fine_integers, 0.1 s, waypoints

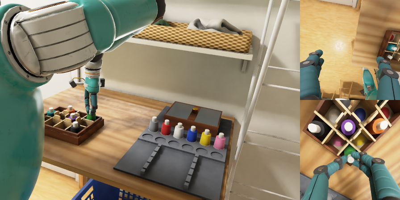R 472 -63 74, 2 5 -100, 76 65 5, 8, tips 0 -14 145, 12 10 144, -12 11 146. L 441 327 209, 0 0 -100, 0 -100 0, 126, tips 0 75 145, 12 -74 147, -12 -74 147. Base. Camera -318 -494 498, 90 22 -38, 27 -96 8
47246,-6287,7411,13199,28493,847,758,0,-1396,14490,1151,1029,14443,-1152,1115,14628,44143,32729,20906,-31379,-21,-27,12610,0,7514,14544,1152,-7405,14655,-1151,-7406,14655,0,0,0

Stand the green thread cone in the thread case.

47272,-6301,6855,13185,28477,885,0,0,-900,14291,1151,1006,14522,-1151,771,14479,44100,32700,20911,-31426,-31,1,12610,0,7514,14544,1152,-7405,14655,-1151,-7406,14655,17,6,-5
